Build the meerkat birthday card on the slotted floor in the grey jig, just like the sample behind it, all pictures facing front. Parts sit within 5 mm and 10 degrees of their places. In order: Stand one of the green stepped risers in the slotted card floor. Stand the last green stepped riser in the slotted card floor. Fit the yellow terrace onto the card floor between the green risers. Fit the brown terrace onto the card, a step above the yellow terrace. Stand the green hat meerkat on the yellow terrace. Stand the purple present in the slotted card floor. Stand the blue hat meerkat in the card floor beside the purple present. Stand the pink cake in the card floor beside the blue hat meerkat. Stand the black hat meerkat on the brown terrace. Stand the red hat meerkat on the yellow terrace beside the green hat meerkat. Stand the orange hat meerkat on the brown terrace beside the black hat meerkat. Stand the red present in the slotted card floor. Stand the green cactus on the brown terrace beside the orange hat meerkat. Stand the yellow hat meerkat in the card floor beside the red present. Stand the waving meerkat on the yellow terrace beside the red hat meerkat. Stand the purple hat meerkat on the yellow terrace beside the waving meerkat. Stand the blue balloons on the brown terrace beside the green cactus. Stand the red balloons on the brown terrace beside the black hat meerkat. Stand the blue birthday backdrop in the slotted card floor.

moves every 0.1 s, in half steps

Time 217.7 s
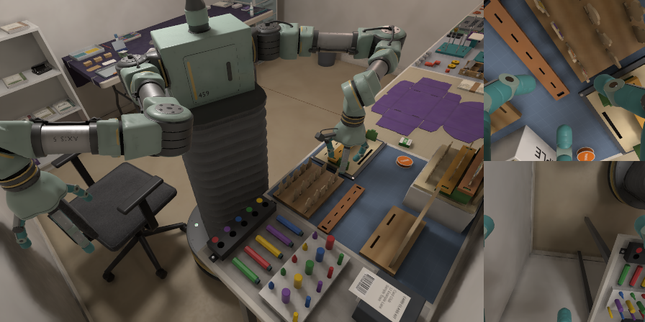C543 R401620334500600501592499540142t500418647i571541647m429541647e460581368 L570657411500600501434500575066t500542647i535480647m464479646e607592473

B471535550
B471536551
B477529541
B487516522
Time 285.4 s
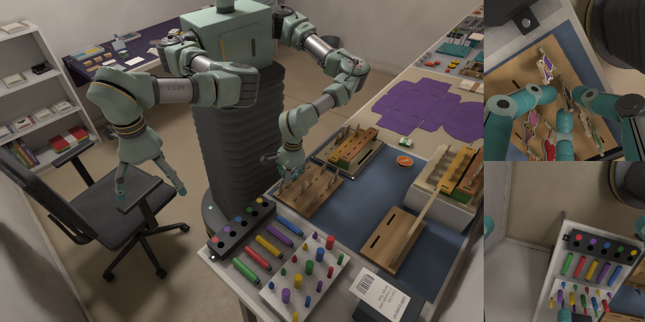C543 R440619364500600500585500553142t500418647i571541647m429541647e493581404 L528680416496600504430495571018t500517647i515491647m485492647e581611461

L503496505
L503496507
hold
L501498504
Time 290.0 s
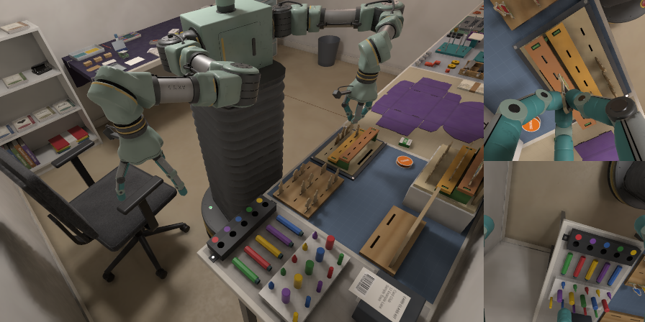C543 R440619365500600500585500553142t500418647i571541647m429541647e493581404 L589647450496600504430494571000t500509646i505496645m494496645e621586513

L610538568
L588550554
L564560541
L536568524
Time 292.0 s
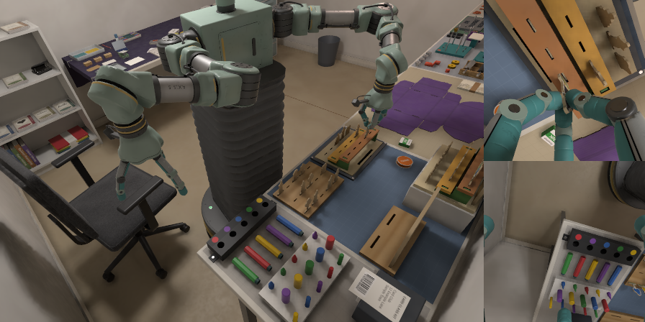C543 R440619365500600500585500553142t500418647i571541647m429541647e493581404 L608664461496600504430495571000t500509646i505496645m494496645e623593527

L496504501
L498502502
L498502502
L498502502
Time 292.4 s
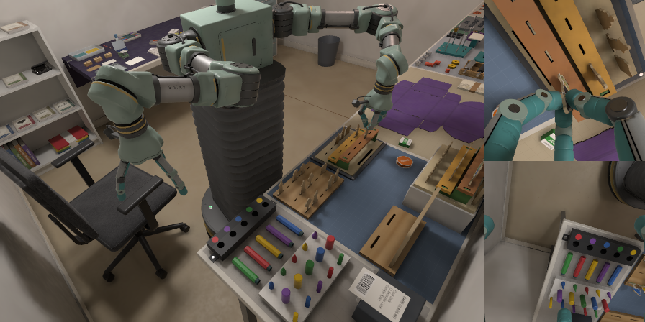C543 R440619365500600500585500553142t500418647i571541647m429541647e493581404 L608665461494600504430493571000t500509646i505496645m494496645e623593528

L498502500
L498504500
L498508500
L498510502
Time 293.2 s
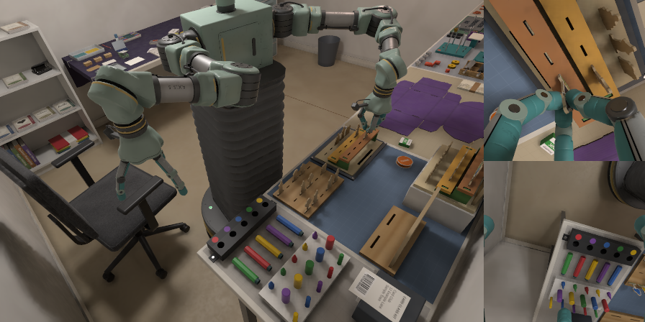C543 R440619365500600500585500553142t500418647i571541647m429541647e493581404 L608668461494600503430494571000t500509646i505496645m494496645e623595527

hold
Lt500490495i488508493m511507493
Lt500497499i496502498m503502498
Lt500501500i501500500m499500500
Lt500502500i502499500m498499500
Lt500503500i503499500m497499500
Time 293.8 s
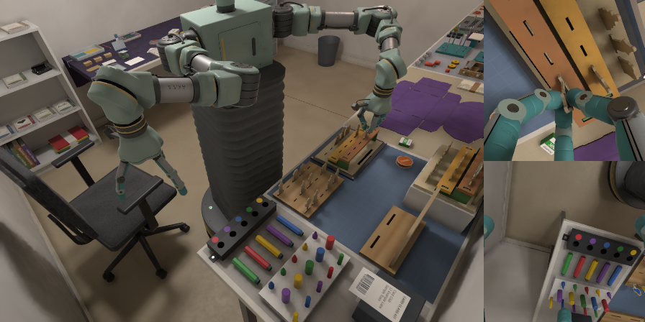C543 R440619365500600500585500553142t500418647i571541647m429541647e493581404 L608668461494600503430494571004t500512647i507495646m492495645e623595527

Lt500504500i505498500m496498500
Lt500505500i507497501m495498501
Lm495498501
hold
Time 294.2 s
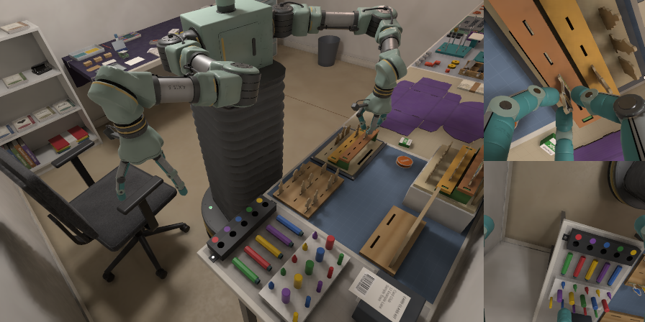C543 R440619365500600500585500553142t500418647i571541647m429541647e493581404 L608668461494600504430493571015t500517647i513492646m487493646e623595527

Li502499500
hold
Li501500500m499499500
L500496500
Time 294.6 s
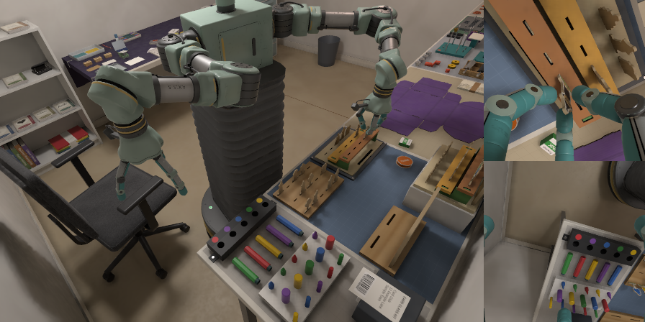C543 R440619365500600500585500553142t500418647i571541647m429541647e493581404 L608668461494600503430493571018t500517647i515491646m485492646e623595527

hold
L498490500
L498478502
L496458501
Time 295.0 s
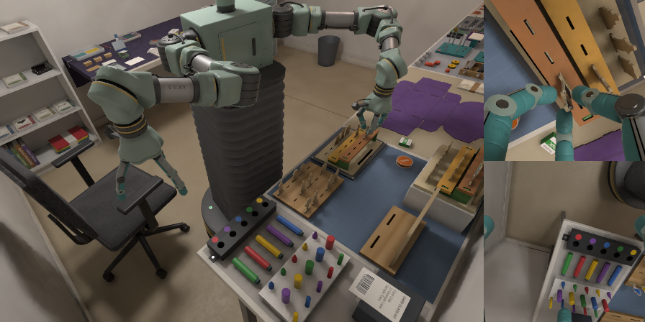C543 R440619365500600500585500553142t500418647i571541647m429541647e493581404 L608667461494600503430494571019t500517647i515491646m485491646e623594527

L496432499
L491414492
L479414480
L462428463
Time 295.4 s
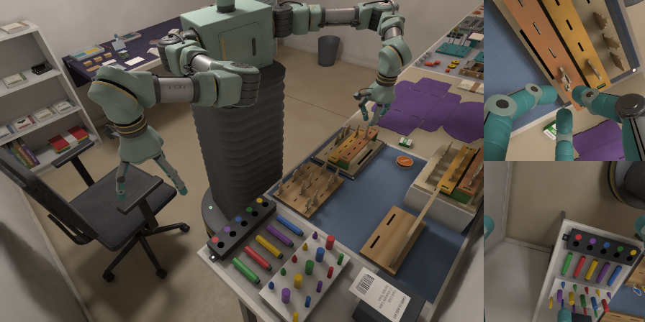C543 R440619365500600500585500553142t500418647i571541647m429541647e493581404 L607655460494600503430494571019t500517647i515491646m485491646e623589527

L442450437
L425470416
L412492400500500498500e472508378
L404508394e462516368
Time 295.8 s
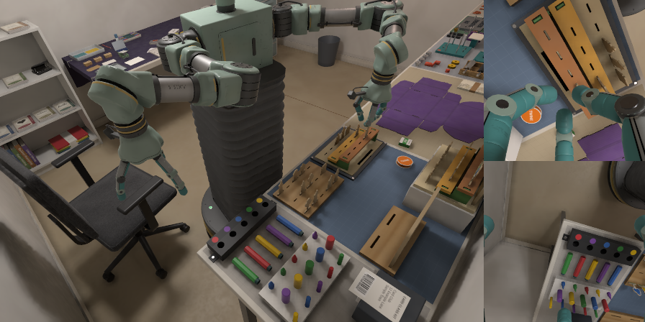C543 R440619365500600500585500553142t500418647i571541647m429541647e493582404 L597649448495600504430494571019t500517647i515491646m485491646e621586513

L403522392e454528364
L404530394
L408542399
L415556406498500498500
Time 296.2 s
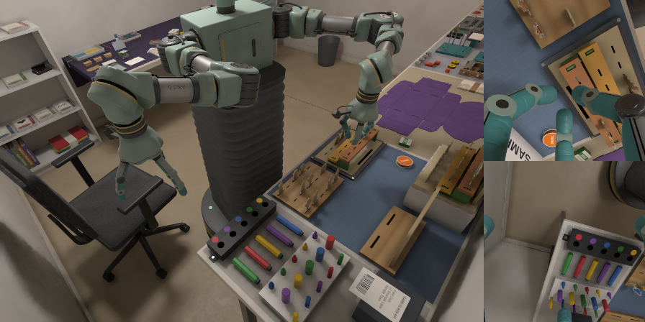C543 R440619364500600500585500553142t500418647i571541647m429541647e493581404 L581654430495600504430494571019t500517647i515491646m485491646e613590492

L428574423
L447588442
L467596468
L484596485
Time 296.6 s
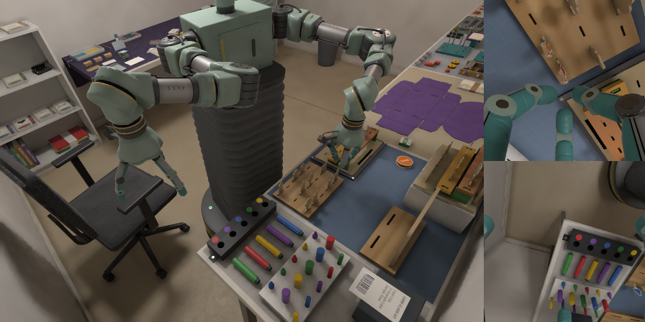C543 R440619364500600500585500553142t500418647i571541647m429541647e493581404 L571668418496600504430494571019t500517647i515491646m485491646e604599479

L494580497
L500558502
L499530504
L500512502
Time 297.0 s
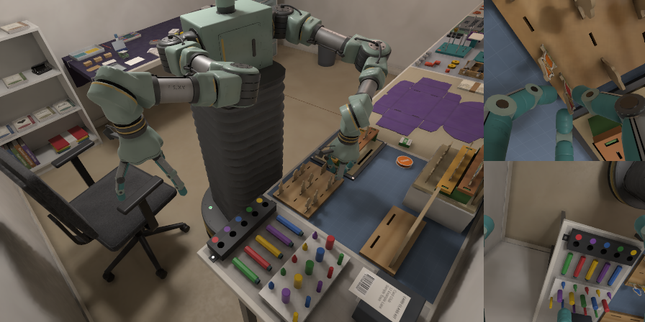C543 R440619365500600500585500553142t500418647i571541647m429541647e493581404 L570679418496600504430495571019t500517647i515491646m485491646e602606478

hold
hold
R500498502
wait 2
L499496504
L501496504
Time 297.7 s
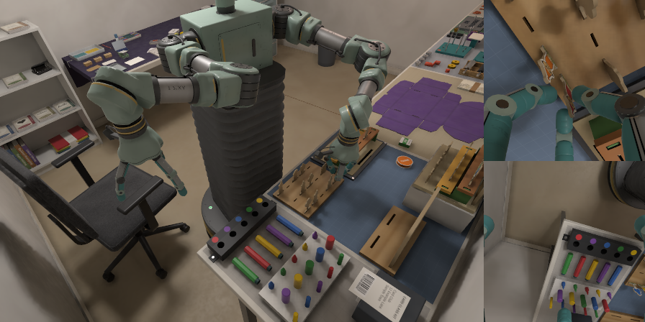C543 R440619364500600500585500553142t500418647i571541647m429541647e493582404 L570680418496600503430495571019t500517647i515491646m485491646e602606478

hold
L501498504
hold
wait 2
Lt500495500i496502500m504502500
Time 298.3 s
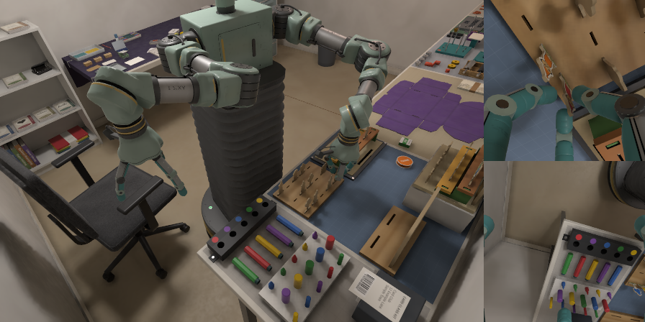C543 R440619364500600500585500553142t500418647i571541647m429541647e493582404 L571680418496600503430495571018t500517647i515491646m485491646e602606479

hold
Lt500495500i496502500m504502500
Lt500495500i496503500m504503500
Lt500495500i496503500m504503500
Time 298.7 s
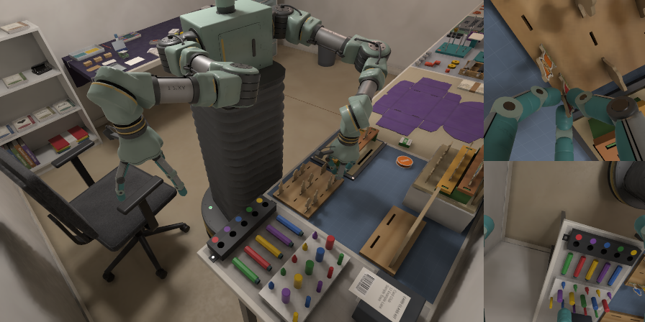C543 R440619364500600500585500553142t500418647i571541647m429541647e493582404 L571680418496600503430495571007t500511647i510494647m490494647e602606479

Lt500497500i496503500m504503500
Lt500496498i496503498m504502498
Lt500491494i489507492m510506493
Lt500485491i483510487m515510488
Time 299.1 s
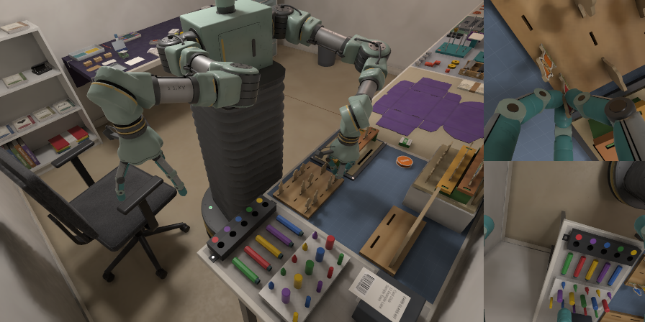C543 R440619364500600500585500553142t500418647i571541647m429541647e493582404 L571680418496600504430495571001t500509646i506495645m494495645e602606479

Lt500485491i484511488m514511489
Li486511490
Lm513510491
Li487511490
L499496504
hold
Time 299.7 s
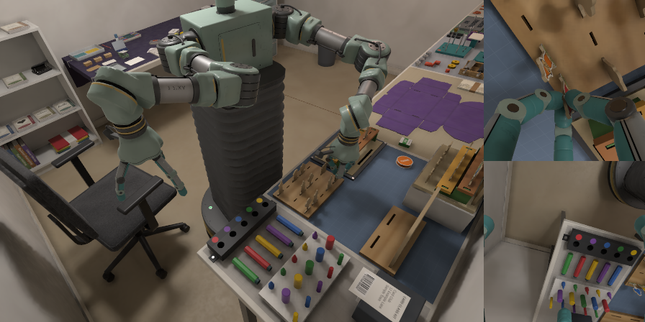C543 R440619364500600500585500553142t500418647i571541647m429541647e493582404 L570680418496600504430495571000t500509646i506495645m494495645e602606479

Lt500485492m512511491
L500494502
L500484502
L499468504
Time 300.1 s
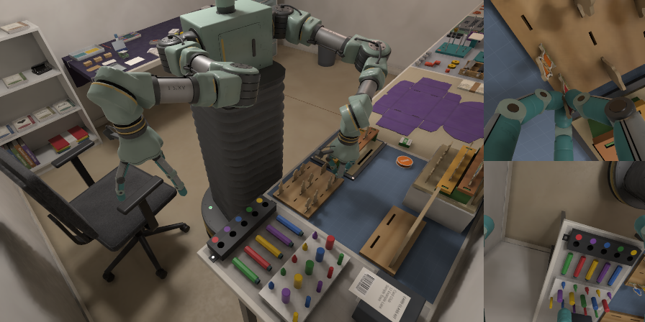C543 R440619364500600500585500553142t500418647i571541647m429541647e493582404 L571679418496600504430495571000t500509646i506495645m494495645e602606479

L503446509i488512490e508476503
L507428517
L518420538
L531422558m511512491
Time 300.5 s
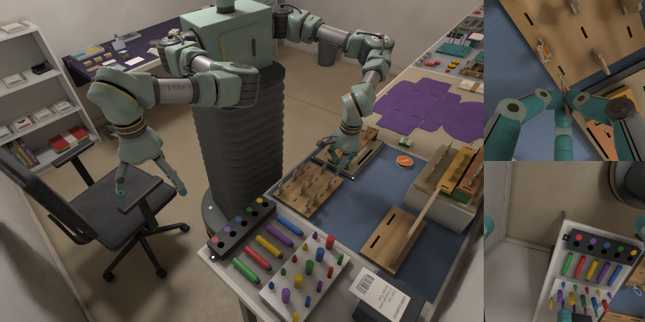C543 R440619364500600500585500553142t500418647i571541647m429541647e493581404 L572669420496600503430495571000t500509646i506496645m494495645e605600481

L543432582
L552444600
L558458611
L561468616
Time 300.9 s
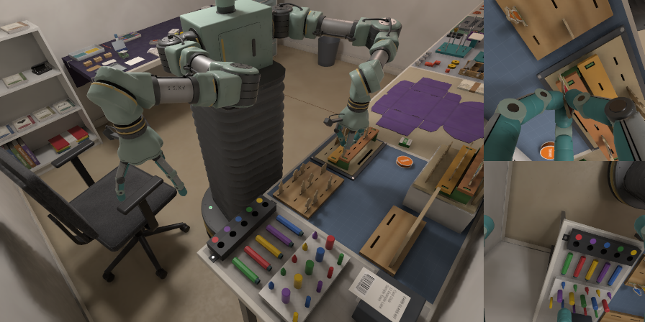C543 R440619364500600500585500553142t500418647i571541647m429541647e493581404 L580660435496600503430495571000t500509646i506496645m494496645e614593495

L563478618t500485491i489513490m510512491
L561488616
L558502611
L552518600
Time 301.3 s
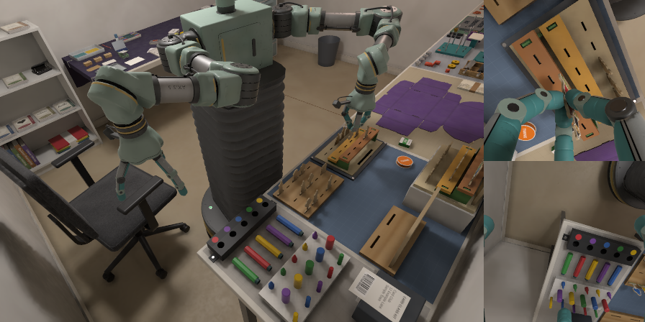C543 R440619365500600500585500553142t500418647i571541647m429541647e493582404 L590658454496600503430495571000t500509646i506496645m494496645e621591516

L541536580502498500500
L529550558
L516558535t500484491i489512491m509512492
L507554517
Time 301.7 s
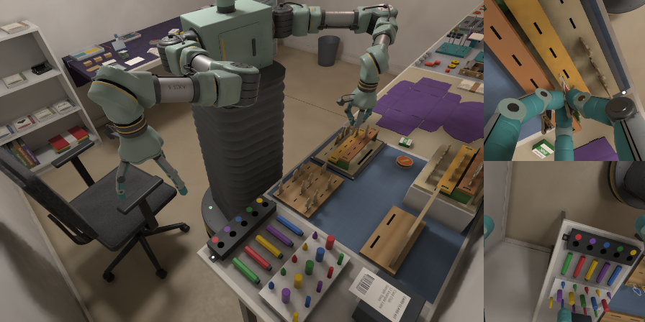C543 R441619365500600500585500553142t500418647i571541647m429541647e493582404 L596665465496600503429495571000t500509646i506496645m494496645e623594528

L501538508
hold
hold
Lt500484490i490513491
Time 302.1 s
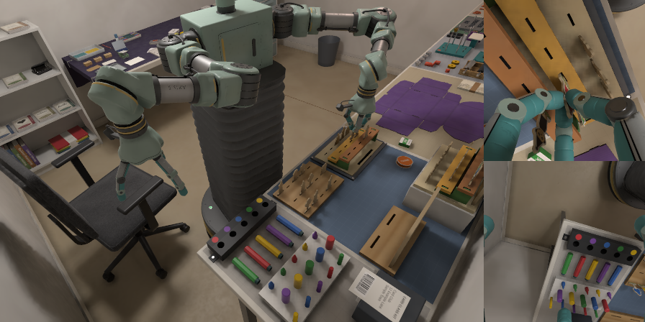C543 R440619365500600500585500553142t500418647i571541647m429541647e493582404 L597670466496600504429494570000t500509646i506496645m494496645e623597528

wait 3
L498498500i491512492m508512493
L496498497
hold
hold
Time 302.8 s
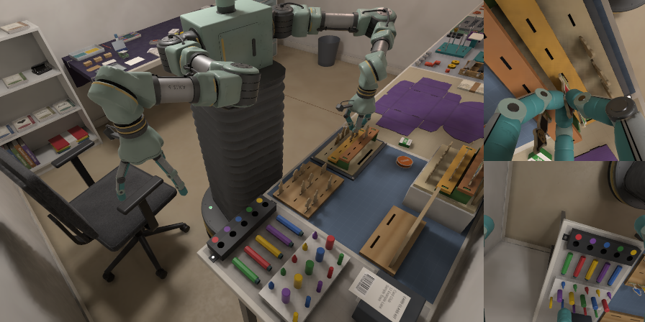C543 R440619365500600500585500553142t500418647i571541647m429541647e493582404 L597670465496600504429494570000t500510646i506496645m494496645e623597528

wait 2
L498500502
L498504500500500502500
L498506500t500483490i492513492m507513493
L498506500
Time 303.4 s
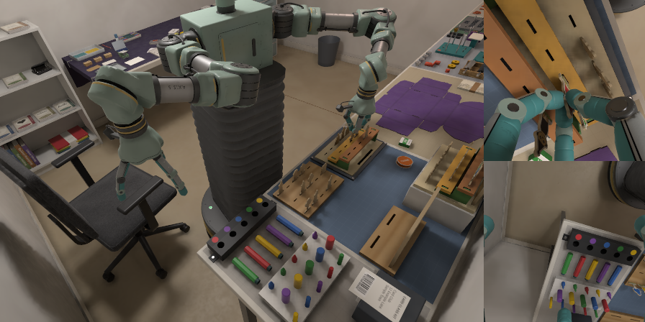C543 R440619365500600500585500553142t500418647i571541647m429541647e493582404 L597671465495600504429494570000t500510646i506496645m494496645e623597528

L498506502
L500506502
L500508502
L500508502498498500500
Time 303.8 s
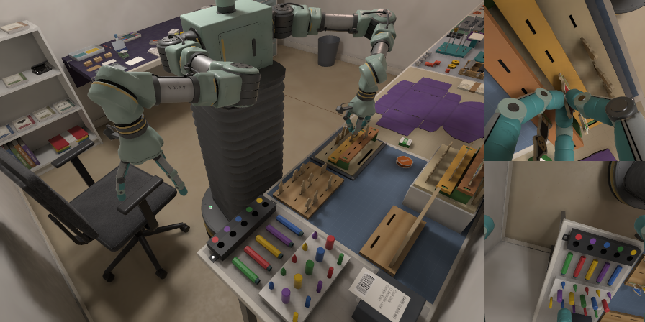C543 R440619365500600500585500553142t500418647i571541647m429541647e493582404 L597672465495600504429494570000t500510646i506496645m494496645e623598528

L498510502
L498510502i493513493m506513494
L498508502500500500500
hold
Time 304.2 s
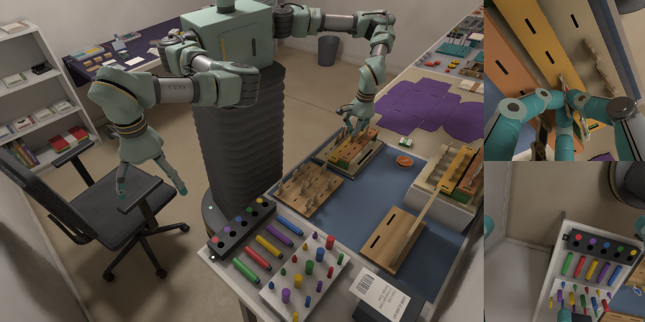C543 R440619365500600500585500553142t500418647i571541647m429541647e493582404 L597674465495600503429494570000t500510646i506497645m494496645e623599528

hold
L498498502
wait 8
Lt500488494i494507496m505506496
Lt500497499i499502499m501502499
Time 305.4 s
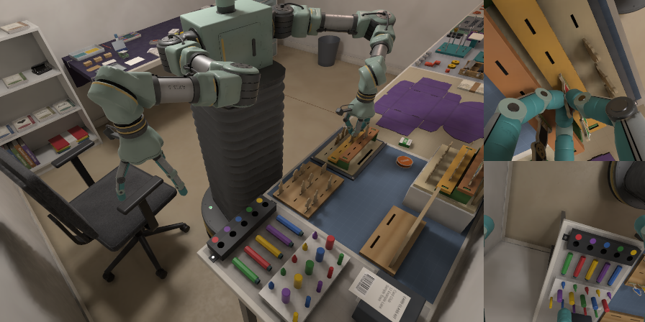C543 R440619365500600500585500553142t500418647i571541647m429541647e493582404 L597674465495600503429494570000t500510646i506496645m494496645e623599528

L498500502t500501500i501500500m499500500
Lt500502500i503499500m497499500
Lt500503499i503499500m497499500
Lt500505499i505498500m495497500
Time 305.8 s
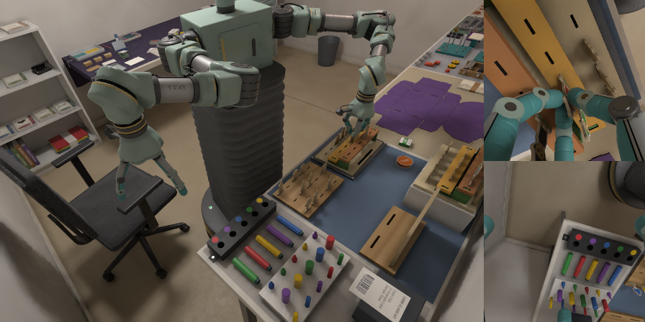C543 R440619365500600500585500553142t500418647i571541647m429541647e493582404 L597675465495600503429494570006t500513646i509495645m492495645e623599528

Lt500505500i506497501m494497501
hold
Li503498501
Lm498499501
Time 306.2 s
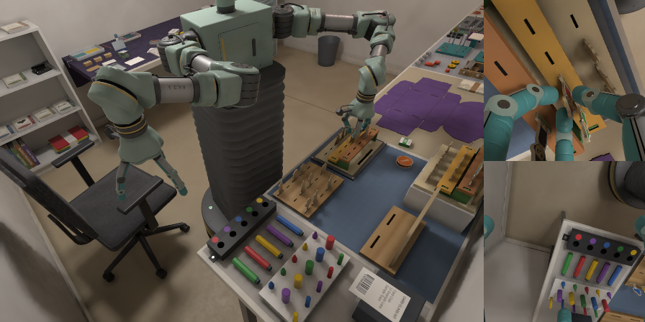C543 R440619365500600500585500553142t500418647i571541647m429541647e493582404 L597675465495600503429494570017t500518646i514492646m486492646e623599528

L500496500
hold
L500490500
L498476502
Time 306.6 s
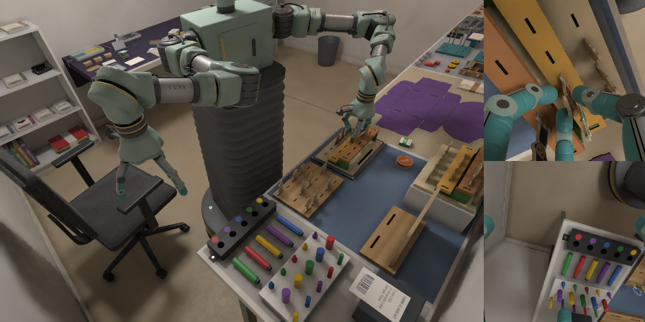C543 R440619365500600500585500553142t500418647i571541647m429541647e493582404 L597674465495600503429494570018t500518646i514492646m485491647e623599528

L498458502
L496432499
L493416493
L483412479
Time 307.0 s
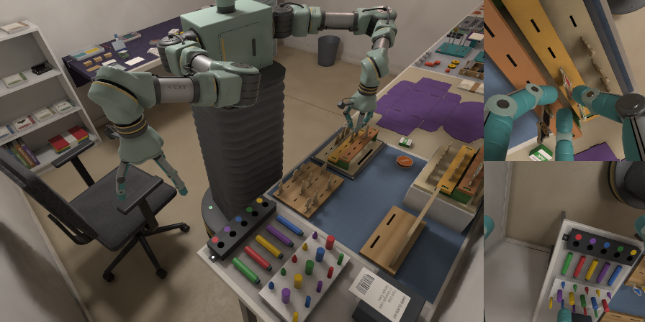C543 R441619365500600500585500553142t500418647i571541647m429541647e493582404 L597666465495600503429494570018t500518646i514492646m485491647e623595528

L470422460
L455440433
L442456411
L433474393500502498500
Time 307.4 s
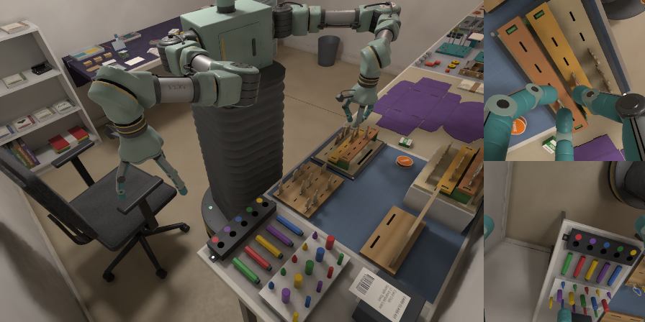C543 R440619365500600500585500553142t500418647i571541647m429541647e493582404 L591655455495600503429494570018t500518646i514492646m485491647e622590518

L426488386
L423498381
L423504383
L425510384
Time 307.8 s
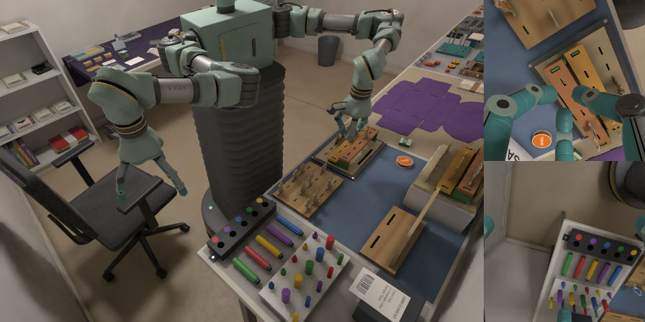C543 R440619364500600500585500553142t500418647i571541647m429541647e493582404 L579654436496600504429494571018t500518646i514492646m485491647e615589496

L426518386
L431532393
L437548404
L452566425500502498500
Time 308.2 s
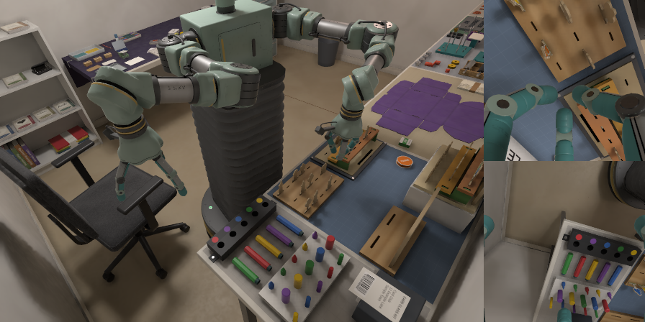C543 R440619364500600500585500553142t500418647i571541647m429541647e493582404 L567659418496600504429494571018t500518646i514492646m485491647e603592478

L466580450e445560444
L480588472
L491588490498500500500
L498572500
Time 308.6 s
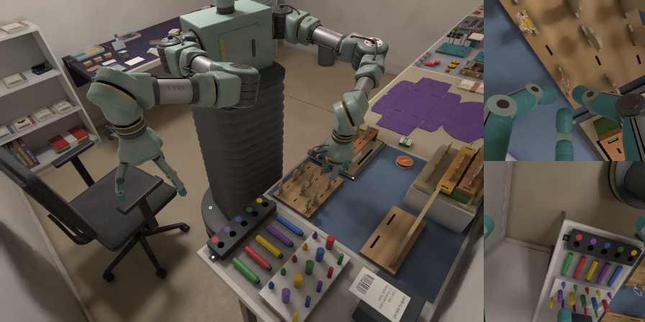C543 R440619364500600500585500553142t500418647i571541647m429541647e493582404 L563673410496600505430494571018t500518646i515492646m485491647e596602471

L499550504
L500526502
hold
hold
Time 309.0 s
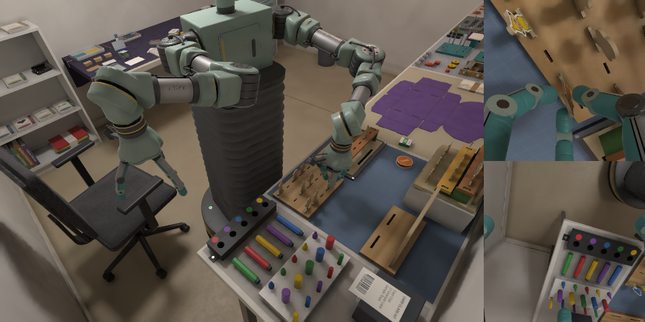C543 R440619364500600500585500553142t500418647i571541647m429541647e493581404 L563680410496600504430495571018t500518646i514492646m485491647e595606471

hold
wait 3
L501496506
hold
hold
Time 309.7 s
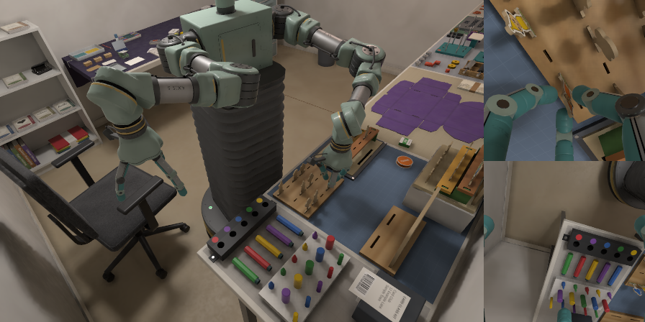C543 R440619364500600500585500553142t500418647i571541647m429541647e493582404 L563680411496600504430495571018t500518646i515492646m485491647e595606471

hold
Lt500499500i499501500m501501500
Lt500495500i496502500m504503500
hold
Lt500495500i496502500m505503500
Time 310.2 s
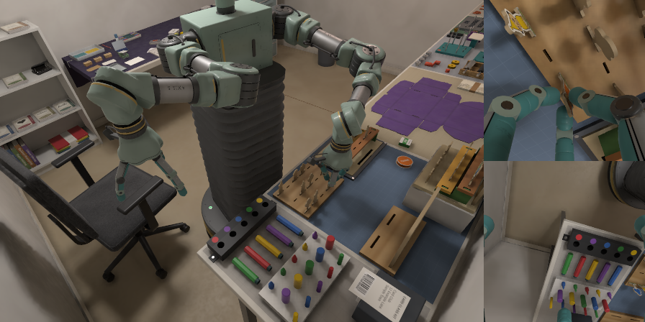C543 R440619364500600500585500553142t500418647i571541647m429541647e493582404 L563680411496600504430495571010t500513646i511493647m488494647e595606471

Lt500495500i496502500m505502500
Lt500495500i496502500m505502500
L500498502t500501500i496503500m503502500
Lt500501499i495504499m500501499
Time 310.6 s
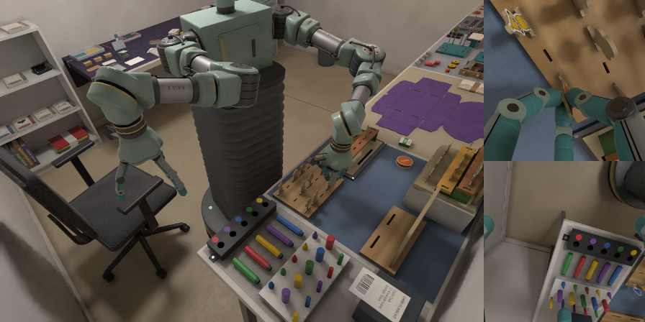C543 R440619364500600500585500553142t500418647i571541647m429541647e493582404 L563680411496600504430495571004t500512647i508495647m492495647e595606471

Lt500497499i498502499m502502499
Lt500490496i492505494m510506494
Lt500485493i486509489m517510489
Lt500484491i482511486m519512486
Li483511487
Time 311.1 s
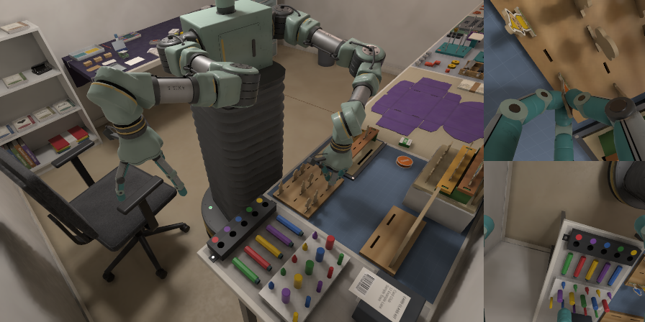C543 R440619364500600500585500553142t500418647i571541647m429541647e493582404 L563680411496600504430495571000t500509646i506496646m495496646e595606471

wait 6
L500488502
L500474502
L503450507
L510426514
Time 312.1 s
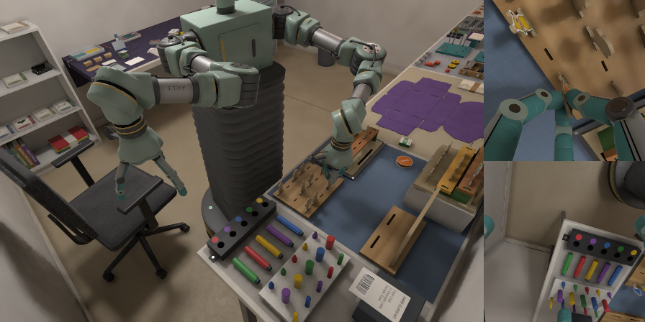C543 R440619364500600500585500553142t500418647i571541647m429541647e493582404 L563677411496600504430495571000t500509646i506496646m495496646e596604471

L523412530
L540408550
L557416571e560452567
L572428587e567460584
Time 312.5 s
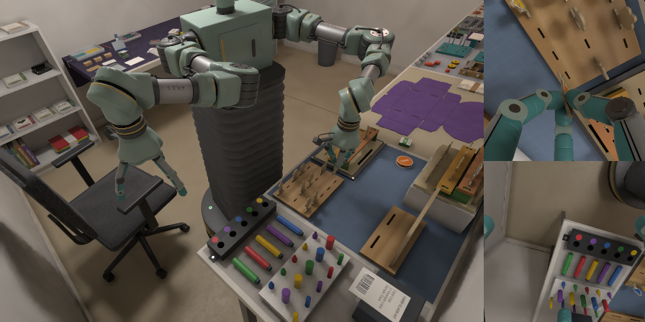C543 R440619364500600500585500553142t500418647i571541647m429541647e493581404 L569663417497600503430495571000t500509646i506496646m495496646e603594477

L581442597e567466595
L586454602e565472605
L588464604
L589470607
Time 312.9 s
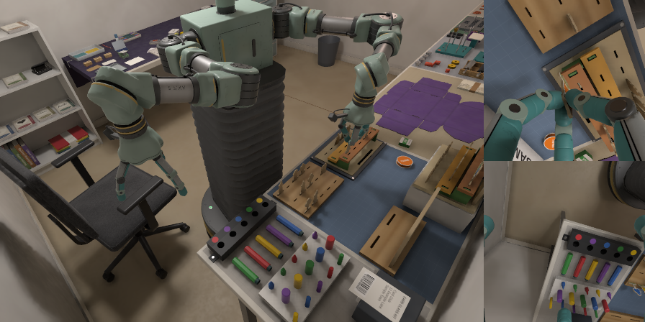C543 R440619365500600500585500553142t500418647i571541647m429541647e493581404 L583654433496600503430495571000t500509646i506496646m495496646e614589495

L586482604
L580496599
L567518583
L552538564
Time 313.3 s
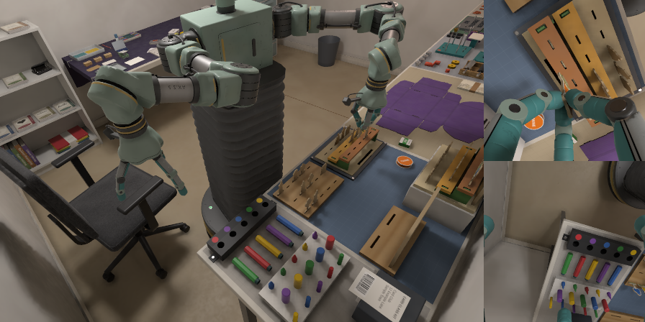C543 R440619365500600500585500553142t500418647i571541647m429541647e493582404 L597653449496600503430495571000t500509646i506496646m495496646e621587514

L532552540
L516558523
L505546509
L499526504
